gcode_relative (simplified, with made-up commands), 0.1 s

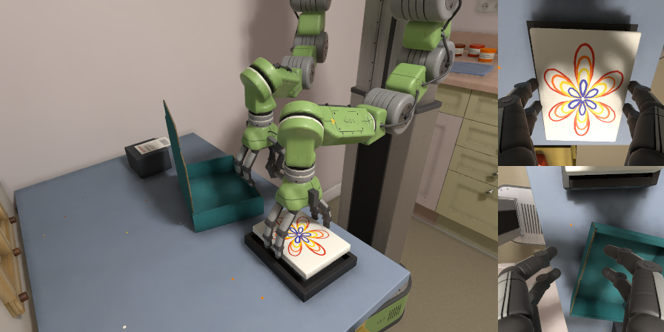R 434 75 98, 1 -7 -100, 99 12 0, 64, tips 18 -40 147, 18 40 147, -18 40 147, -18 -40 147. L 458 279 59, 0 0 -100, -99 -13 0, 122, tips 18 72 147, 18 -66 148, -18 -66 148, -18 71 146. Base. Camera 770 710 544, -37 -78 -51, -89 46 -6

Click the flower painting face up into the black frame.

T1 G91 G1 X-0.4 Y-0.1 Z0.2 A0.0 B0.0 C0.0 S64.0
T2 G91 G1 X1.0 Y-0.6 Z-1.3 A-0.4 B0.5 C0.0 S107.5
